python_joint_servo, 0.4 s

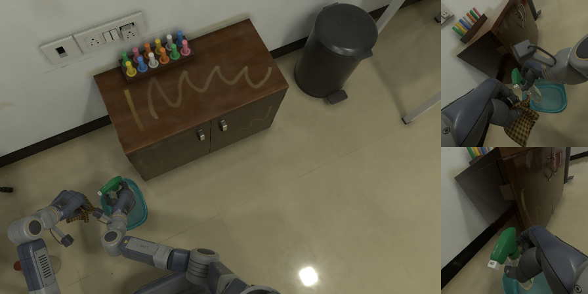R joints -29 36 -30 44 -45 -67 162, 611 54 202, 74 32 -59, 35 -93 -6, 27, tips 15 17 124, 16 74 125, 6 43 72, -10 40 64, -21 40 58. L joints 26 39 -32 74 48 -81 -47, 566 161 281, 0 0 -100, -58 81 0, 3, tips 16 -36 124, 23 -54 126, 1 -53 127, -12 -47 122, -28 -49 109. Torso joints 9. Base. Camera 224 -148 1479, 28 -17 -95, -42 -91 4
right.servo_j([-0.514, 0.621, -0.528, 0.763, -0.781, -1.172, 2.830])
right.gripper.move(0.027)
right.move_thumb(0.015, 0.017, 0.124)
right.move_index(0.016, 0.074, 0.125)
right.move_middle(0.006, 0.043, 0.072)
right.move_ring(-0.010, 0.040, 0.064)
right.move_little(-0.021, 0.040, 0.058)
left.servo_j([0.462, 0.677, -0.562, 1.287, 0.830, -1.420, -0.812])
left.gripper.move(0.003)
left.move_thumb(0.016, -0.036, 0.124)
left.move_index(0.023, -0.054, 0.126)
left.move_middle(0.001, -0.053, 0.127)
left.move_ring(-0.012, -0.047, 0.122)
left.move_little(-0.028, -0.049, 0.109)
torso.move(0.009)
base.move(0.000, 0.000, 0.000)

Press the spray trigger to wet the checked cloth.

right.servo_j([-0.513, 0.621, -0.528, 0.765, -0.781, -1.172, 2.829])
right.gripper.move(0.039)
right.move_thumb(0.015, 0.007, 0.124)
right.move_index(0.015, 0.080, 0.126)
right.move_middle(0.006, 0.043, 0.073)
right.move_ring(-0.010, 0.040, 0.066)
right.move_little(-0.021, 0.040, 0.059)
left.servo_j([0.462, 0.677, -0.562, 1.287, 0.829, -1.420, -0.811])
left.gripper.move(0.000)
left.move_thumb(0.019, -0.070, 0.108)
left.move_index(0.019, -0.034, 0.117)
left.move_middle(0.005, -0.040, 0.120)
